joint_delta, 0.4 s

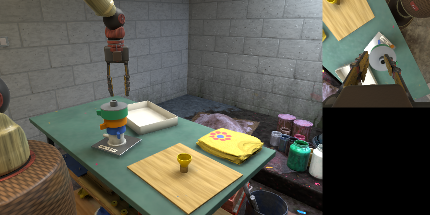R joints 3 -1 28 102 0 51 133, 514 -21 266, 0 0 -100, -69 72 0, 47. Torso joints 259. Camera -223 -665 539, 81 48 -34, 51 -86 -1

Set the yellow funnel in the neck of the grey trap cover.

R618524519497497461384525
